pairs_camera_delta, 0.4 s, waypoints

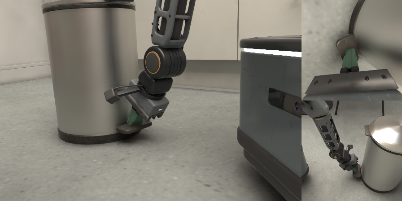R -39 50 715, -37 71 60, -60 -67 43, 0. Camera 259, -5 -97 -22

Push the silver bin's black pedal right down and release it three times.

position x=+3 y=+23 z=+4 rotation rx=-0.1 ry=+0.0 rz=-0.1 grip=+1
